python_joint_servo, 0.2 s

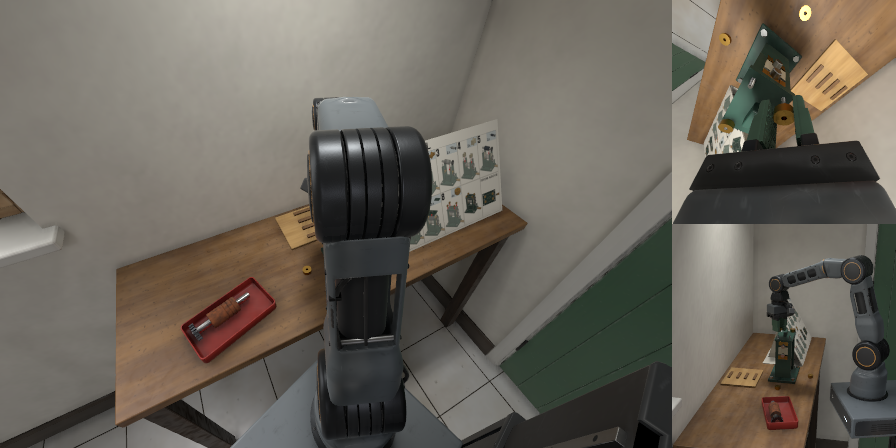R joints 40 8 104 0 69 -159, 371 -260 1001, -1 1 -100, 88 48 -1, 23. Torso joints 414. Base. Head -45 46. Camera -3 109 1443, 49 -49 -72, -71 -70 0
arm.servo_j([0.695, 0.147, 1.809, -0.002, 1.196, -2.768])
arm.gripper.move(0.023)
torso.move(0.414)
base.move(0.000, 0.000, 0.000)
head.move(-0.790, 0.801)

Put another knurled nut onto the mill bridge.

arm.servo_j([0.711, 0.182, 1.796, -0.004, 1.165, -2.949])
arm.gripper.move(0.000)
